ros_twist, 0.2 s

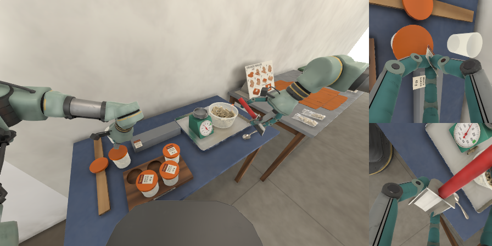R 504 -291 1046, 18 43 -88, 86 -50 -7, 89, tips 0 -11 147, 68 41 144, -54 42 145. L 485 306 939, 21 53 -82, 29 77 57, 0, tips 0 10 145, 6 -3 144, -5 -2 145. Base. Head 0 40. Camera 111 -1 1368, 76 0 -65, 0 -100 0

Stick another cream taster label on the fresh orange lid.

right_twist: {linear: {x: 0.000, y: 0.002, z: 0.000}, angular: {x: 0.00, y: 0.00, z: 0.00}}
right_gripper: {position: 0.074}
right_thumb: {thumb_x: 0.000, thumb_y: 0.000, thumb_z: 0.000}
right_index: {index_x: 0.000, index_y: 0.000, index_z: 0.000}
right_middle: {middle_x: 0.000, middle_y: 0.000, middle_z: 0.000}
left_twist: {linear: {x: -0.016, y: 0.019, z: 0.002}, angular: {x: 0.00, y: 0.00, z: 0.07}}
left_gripper: {position: 0.004}
left_thumb: {thumb_x: 0.000, thumb_y: -0.006, thumb_z: -0.002}
left_index: {index_x: -0.005, index_y: 0.005, index_z: -0.003}
left_middle: {middle_x: 0.000, middle_y: 0.000, middle_z: 0.000}
cmd_vel: {linear: {x: 0.000, y: 0.000}, angular: {z: 0.00}}
head: {pan: 0.00, tilt: 0.00}
